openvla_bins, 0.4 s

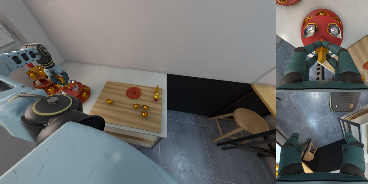R 444 276 207, 0 61 79, -81 -46 36, 112, tips 19 -66 131, 19 66 131, -19 66 131, -19 -66 131. L -520 -71 646, 1 62 79, 83 -45 34, 0, tips 19 7 131, 19 -8 131, -19 -8 131, -19 8 131. Base. Head 36 52. Camera 1395, 0 -62 -79

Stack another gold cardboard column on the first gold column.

128 128 128 128 128 128 255 128 128 128 128 128 128 128 128 128 128 128 128 129 129 129 128 128 128 0 128 128 128 128 128 128 128 128 128 128 128 128 128 128 128 128 128
